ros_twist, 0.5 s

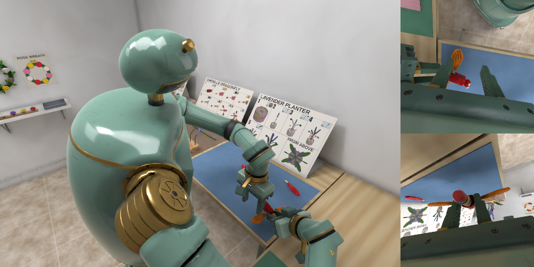R 431 -50 66, -14 79 -59, -98 -19 -1, 26. L 354 -34 119, 2 2 -100, -45 90 0, 53. Base. Camera 126 -487 688, 11 85 -51, 99 -14 -2

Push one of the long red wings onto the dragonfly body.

right_twist: {linear: {x: 0.000, y: 0.000, z: 0.000}, angular: {x: 0.00, y: 0.00, z: 0.00}}
right_gripper: {position: 0.025}
left_twist: {linear: {x: -0.023, y: 0.184, z: 0.090}, angular: {x: -0.01, y: 0.00, z: 0.56}}
left_gripper: {position: 0.053}
cmd_vel: {linear: {x: 0.000, y: 0.000}, angular: {z: 0.000}}
